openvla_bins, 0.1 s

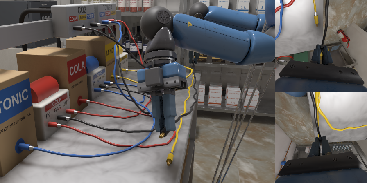R 241 -139 1245, 4 73 68, -100 -3 9, 12. L 57 70 590, 6 98 -18, 86 -14 -49, 12. Base. Camera 364, 0 -95 -31

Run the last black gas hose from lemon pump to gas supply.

126 120 116 128 115 124 1 133 115 132 130 139 130 1 128 128 128
